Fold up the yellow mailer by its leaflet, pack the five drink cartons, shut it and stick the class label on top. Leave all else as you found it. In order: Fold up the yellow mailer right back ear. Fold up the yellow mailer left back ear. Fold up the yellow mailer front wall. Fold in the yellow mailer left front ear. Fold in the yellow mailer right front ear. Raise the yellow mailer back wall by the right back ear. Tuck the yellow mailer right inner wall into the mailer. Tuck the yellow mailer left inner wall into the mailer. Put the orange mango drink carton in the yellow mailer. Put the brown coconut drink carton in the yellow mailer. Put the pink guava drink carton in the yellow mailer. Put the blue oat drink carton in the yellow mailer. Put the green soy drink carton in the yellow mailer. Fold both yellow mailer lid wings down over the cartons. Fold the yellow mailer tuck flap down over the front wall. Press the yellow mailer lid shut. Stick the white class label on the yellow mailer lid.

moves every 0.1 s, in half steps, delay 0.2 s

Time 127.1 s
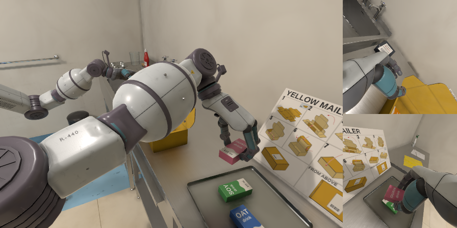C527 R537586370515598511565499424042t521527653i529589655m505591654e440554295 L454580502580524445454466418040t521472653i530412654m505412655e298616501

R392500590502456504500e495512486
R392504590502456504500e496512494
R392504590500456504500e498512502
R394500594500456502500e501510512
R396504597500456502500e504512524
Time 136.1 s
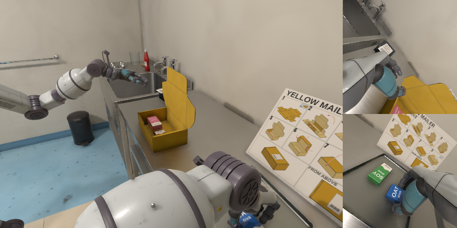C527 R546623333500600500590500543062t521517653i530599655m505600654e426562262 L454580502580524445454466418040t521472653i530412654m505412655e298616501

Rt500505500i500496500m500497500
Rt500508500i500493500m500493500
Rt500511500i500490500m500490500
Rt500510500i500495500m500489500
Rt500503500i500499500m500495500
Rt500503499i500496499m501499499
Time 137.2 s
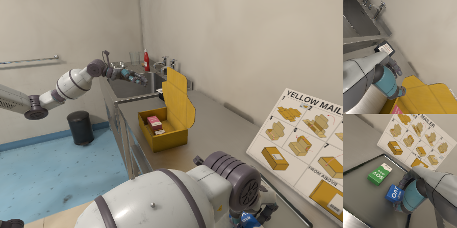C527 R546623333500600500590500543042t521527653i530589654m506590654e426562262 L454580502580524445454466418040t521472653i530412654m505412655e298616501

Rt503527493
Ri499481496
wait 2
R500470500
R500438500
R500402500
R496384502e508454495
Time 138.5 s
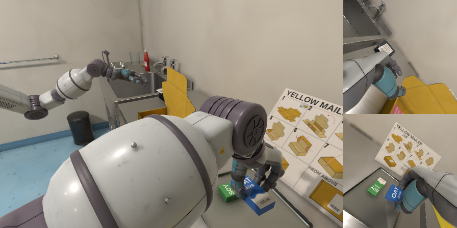C527 R542590339501600500590499543042t521527653i530589655m506590654e427550260 L454580502580524445454466418040t521472653i530412654m505412655e298616501

R421494602e507504514
R421500602500502500500e511506521
R421502602e514508527
R421498602e516506535
R419498602e521506545
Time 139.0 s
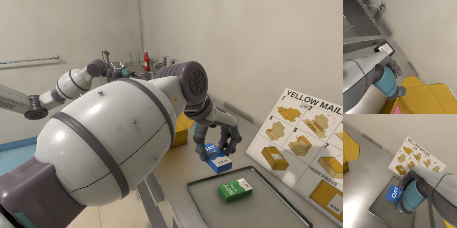C527 R521587365501600500591499541042t521527653i530589655m506590654e429551264 L454580502580524445454466418040t521472653i530412654m505412655e298616501

R419500602498502502500e521510549
R419502602e524508556
R421498604e524506562
R423500604500500500500e525508568
R427502605e523508577
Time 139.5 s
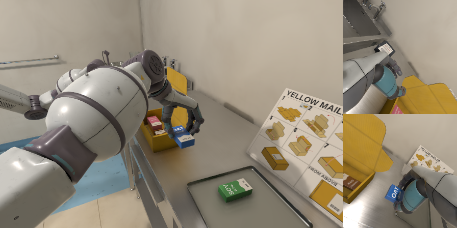C527 R499586392500600500592500540042t521527653i530589655m506590654e435553277 L454580502580524445454466418040t521472653i530412654m505412655e298616501

R435504609e524508589
R460510617500502500500e523508603
R484526619e520514611
R501544606e511520599
R508562582e501528576
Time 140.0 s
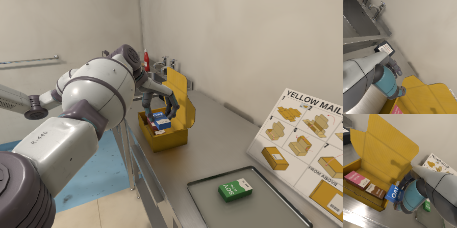C527 R484589422500600500592500539042t521527653i530589655m506590654e441556303 L454580502580524445454466418040t521472653i530412654m505412655e298616501

R507544542e499520540
R503514512
hold
hold
R500530500
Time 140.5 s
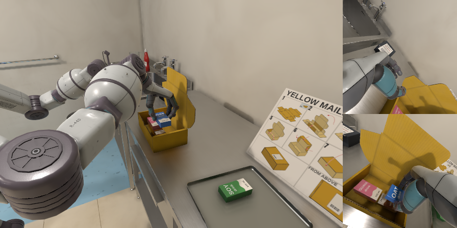C527 R485598437500600500592500539042t521527653i530589655m506590654e441560313 L454580502580524445454466418040t521472653i530412654m505412655e298616501

R500562502
R500578500
R502564500e492526497
R500550498e494518496
R500532498e496512498
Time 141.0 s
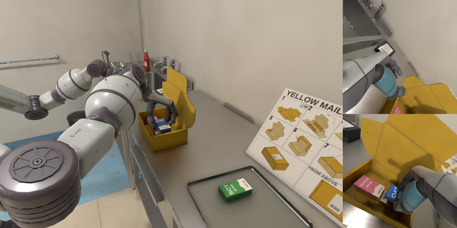C527 R485610437500600500592500539042t521527653i530589655m506590654e440567313 L454580503580524445454466418040t521472653i530412654m505412655e298616501

R498520498
hold
hold
hold
R500498500500502500500t501514497i500490498m500496499
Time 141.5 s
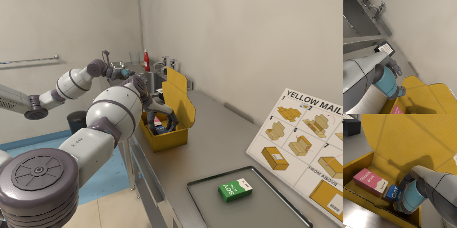C527 R484617436500600500592500539042t521527653i530589655m506590654e439568312 L454580502580524445454466418040t521472653i530412654m505412655e298616501

Rt499500500i500499500m500499500
Rt500499500i500501500m500501500
R500494500
R500466500t501500500i500501500m500501500
R500430498i500501500m500501500
R499398490t500496500i500505500m500505500e514450495
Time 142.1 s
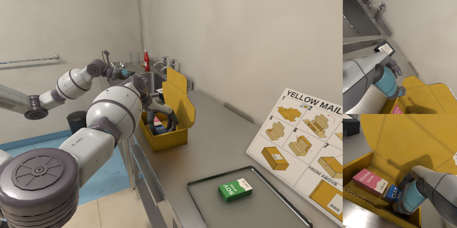C527 R484616436500600500593500538046t521524653i530591655m506591654e439568312 L454580502580524445454466418040t521472653i530412654m505412655e298616501

R494390474t500493500i500508500m500509500e513444481
R492410436t500493500m500507500e504456444
R487442397e494474406
R489468374500502502500e484486385
R499474370e476486383
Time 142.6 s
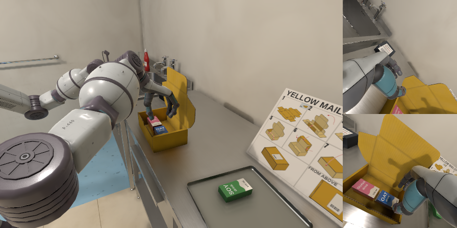C527 R483591427501600500593499538061t521518653i530598655m506599654e441557301 L454580503580524445454466418040t521472653i530412654m505412655e298616501

R519480374498502502500e470484390
R544486383e469486402
R573496397e475488426
R594500411498502502500e483488451
R607498422
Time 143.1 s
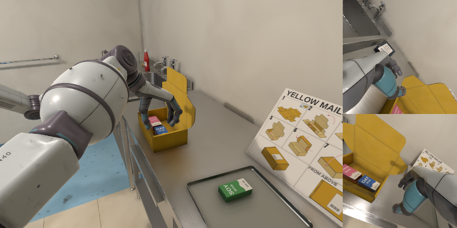C527 R491585392500600500593500537062t521517653i530599655m506599654e434553274 L454580502580524445454466418040t521472653i530412654m505412655e298616501

R611498430500502500500
R612500432
R612500432e500492498
R612500432500502498500e504490506
R612500432500504498500e507492514
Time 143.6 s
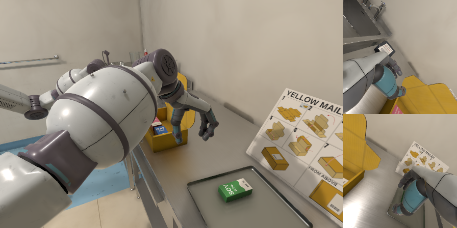C527 R518585375499600500593501536062t521517653i530599655m506599654e432551270 L454580502580524445454466418040t521472653i530412654m505412655e298616501

R612502434e512494525
R606500437e512492529
R565502461
R523500486
hold
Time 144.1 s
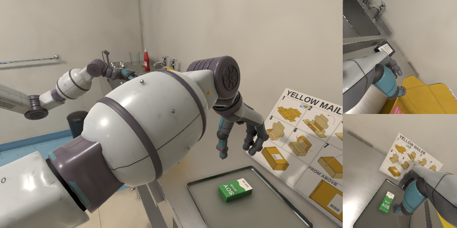C527 R546585357499600500594501534062t521517653i530599655m506600654e435549276 L454580502580524445454466418040t521472653i530412654m505412655e298616501

R498498502500502498500
hold
hold
R500502500
hold
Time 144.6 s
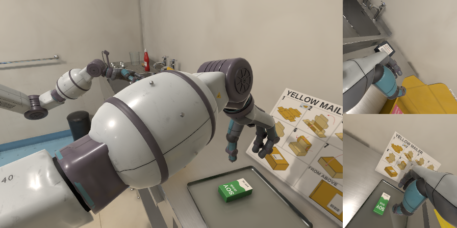C527 R547585357500600500594500533062t521517653i530599655m506600654e435549276 L454580502580524445454466418040t521472653i530412654m505412655e298616501

R496522506496500498500t500498500i500503500m500502500
R493564517488500495500t500494500i500506500m500505500
R492598525481500493500t500491500i500509500m500509500
R492606529479500493500t500489500i500510500m500511500e504532522
R494604523483500493500t500489500i500511500m500511500e501530520
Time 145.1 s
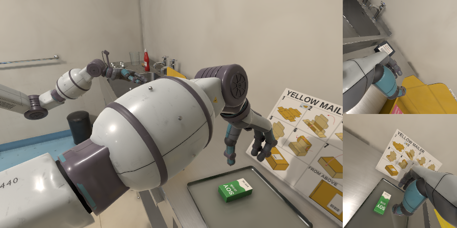C527 R546594358502600494594500533069t521513653i530603655m506603654e435554278 L454580502580524445454466418040t521472653i530412654m505412655e298616501

R495604512490500495500t500489500i500511500m500511500e499536516
R498588506t500489500i500511500m500511500
R498568500t500491500i500508500m500508500
R500536500
hold
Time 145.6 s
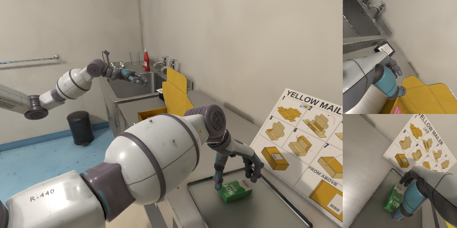C527 R545620362506598483594500533104t521496653i530621655m506620655e435562282 L454580502580524445454466418040t521472653i530412654m505412655e298616501

hold
hold
hold
hold
hold
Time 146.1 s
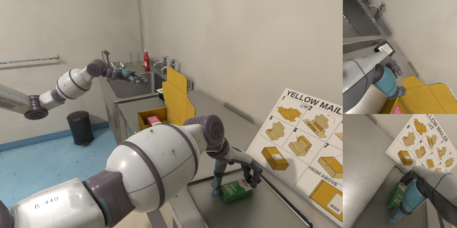C527 R545623362506598484594500533110t521492653i530623655m506623654e435563282 L454580502580524445454466418040t521472653i530412654m505412655e298616501

hold
R500500500
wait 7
Rt500503500i500498500m500496500
Rt500507500i500494500m500493500
Rt500510500i500492500m500490500
Rt500510500i500490499m500495500
Rt500501500i500501500m500499500
Rt500510501i500497501m500497500
Rt501522501i500489502m500493500
Rt501528500i500483501m500490500
